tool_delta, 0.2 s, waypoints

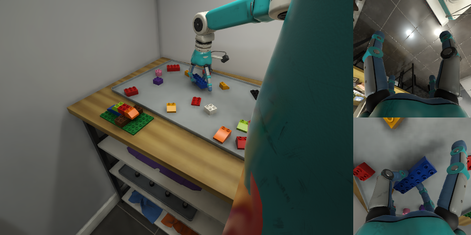R 95 338 655, -2 100 6, -93 1 -38, 25, tips 0 -19 122, 89 0 114, 0 19 123, -84 0 118. L -295 189 -511, 0 100 0, 53 0 85, 126, tips 0 73 123, 73 0 123, 0 -73 123, -73 0 123. Base. Head -58 40. Camera 374, 0 64 77, 100 0 0

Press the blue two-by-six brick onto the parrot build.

R518561440501501523486t500522487i490500505m500467477r499500499 L500500500500500500500 B500500500
